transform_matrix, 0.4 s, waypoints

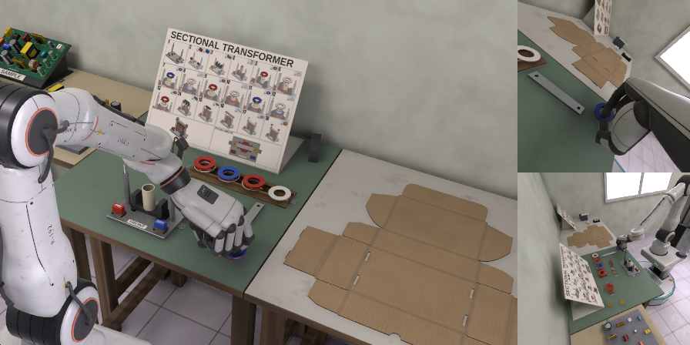R 415 -159 18, 0 -11 -99, 0 -99 11, 0, tips 23 52 154, 26 79 157, 9 63 90, -14 59 80, -31 60 73. Base. Camera -444 -493 899, 77 24 -58, 33 -94 5
matrix: 1.000 0.003 0.003 0.415 0.003 -0.994 -0.106 -0.159 0.002 0.106 -0.994 0.018; gripper: 0.000; thumb: 0.023 0.052 0.154; index: 0.026 0.079 0.157; middle: 0.009 0.063 0.090; ring: -0.014 0.059 0.080; little: -0.031 0.060 0.073
base: 0.000 0.000 0.000

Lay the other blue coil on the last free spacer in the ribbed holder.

matrix: 0.961 0.276 0.033 0.457 0.278 -0.955 -0.105 -0.185 0.003 0.110 -0.994 0.034; thumb: 0.027 0.066 0.147; index: 0.028 0.065 0.149; middle: 0.009 0.063 0.089; ring: -0.014 0.061 0.079; little: -0.030 0.060 0.072
